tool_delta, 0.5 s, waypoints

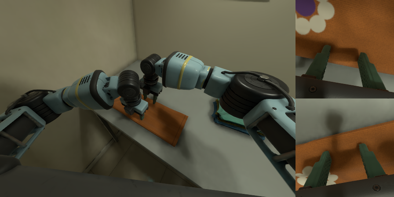R 12 418 361, -2 100 -2, 84 0 -55, 49. L -52 418 261, 4 100 8, 84 0 -55, 48. Base. Head 6 49. Camera 1254, 0 75 66, 100 0 0

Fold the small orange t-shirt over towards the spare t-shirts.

R501500519500500500500 L499500519500500500500 B500500500
